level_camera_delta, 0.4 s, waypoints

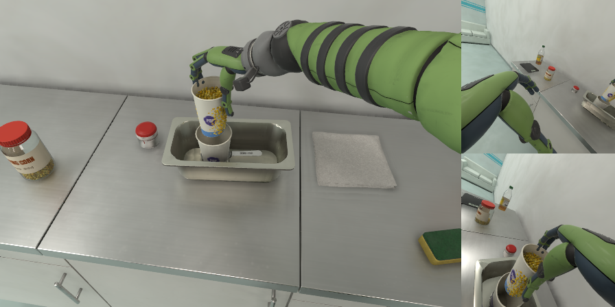R -39 426 556, -23 94 23, -70 -33 64, 85, tips 15 -8 145, 23 92 144, 6 92 144. L -265 382 -38, 36 68 64, 85 5 -53, 118, tips 15 27 141, 23 -110 144, 6 -110 144. Camera 675, -1 74 67, 100 1 0

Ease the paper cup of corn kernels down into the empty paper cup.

R501563499500500500486t500504501i500497500m500499500 L500500500500500500500
